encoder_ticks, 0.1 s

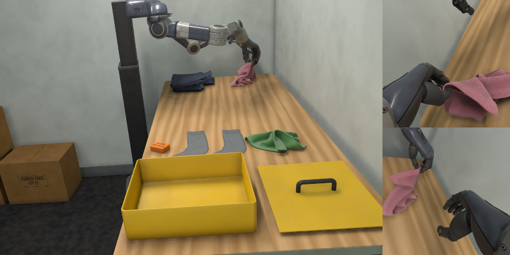R joints 23 81 -89 78 60 -58 36, 601 -23 191, 0 0 -100, 90 43 0, 41, tips 14 19 124, 21 75 125, 4 75 125, -13 76 122, -28 77 110. L joints 19 55 -23 43 56 -69 -58, 679 186 115, 8 -10 -99, -64 76 -13, 0, tips 16 -44 122, 22 -58 125, 4 -57 124, -13 -54 121, -28 -55 109. Torso joints 626. Base. Camera -9 -2071 639, 10 92 -38, 99 -14 -8
2307,2970,1041,2936,2730,1388,2456,41,14,19,124,21,75,125,4,75,125,-13,76,122,-28,77,110,2262,2674,1782,2541,2680,1258,1390,0,16,-44,122,22,-58,125,4,-57,124,-13,-54,121,-28,-55,109,626,0,0,2048

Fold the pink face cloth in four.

2307,2970,1041,2936,2730,1388,2456,41,15,19,124,21,75,125,4,75,125,-12,76,122,-28,77,110,2271,2669,1775,2613,2657,1221,1457,0,17,-56,117,21,-47,121,4,-56,123,-13,-54,121,-28,-55,109,626,0,0,2048
